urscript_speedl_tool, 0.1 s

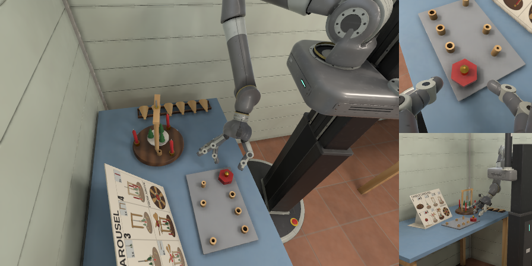R 165 698 451, -18 77 -62, -96 0 28, 76, tips 0 -51 176, 30 122 159, 0 48 178, -30 125 157. Base. Camera 774, 5 76 65, 100 -6 0

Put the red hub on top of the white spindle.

speedl(in_tool([-0.001, -0.003, 0.021, 0.00, 0.00, 0.00]), a=5)
rq_move(128)
set_thumb([0.000, 0.000, 0.000])
set_index([0.000, 0.000, 0.000])
set_middle([0.000, 0.000, 0.000])
set_ring([0.000, 0.000, 0.000])
set_base([0.000, 0.000, 0.00])
